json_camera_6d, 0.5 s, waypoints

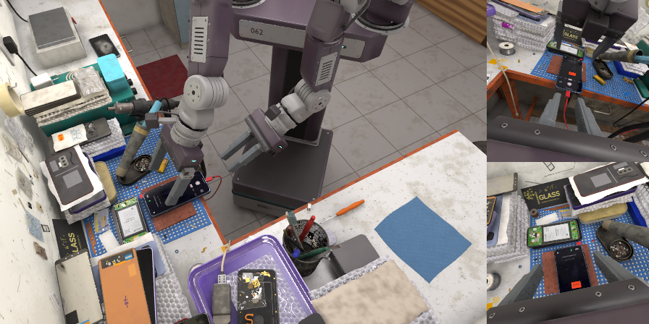R -189 48 787, -45 70 55, -49 -71 50, 98. L -35 -1 848, -75 60 26, -45 -76 46, 30. Camera 757, 0 -57 -82
{"right": {"position": [-0.189, 0.048, 0.787], "rotation": [-0.747, 0.042, -0.663, -0.486, -0.715, 0.503], "gripper": 0.098}, "left": {"position": [-0.035, -0.001, 0.848], "rotation": [-0.480, -0.230, -0.846, -0.449, -0.764, 0.463], "gripper": 0.030}}

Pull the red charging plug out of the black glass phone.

{"right": {"position": [-0.217, 0.091, 0.826], "rotation": [-0.756, 0.022, -0.654, -0.458, -0.731, 0.506], "gripper": 0.098}, "left": {"position": [-0.084, 0.037, 0.868], "rotation": [-0.479, -0.226, -0.849, -0.457, -0.761, 0.460], "gripper": 0.030}}
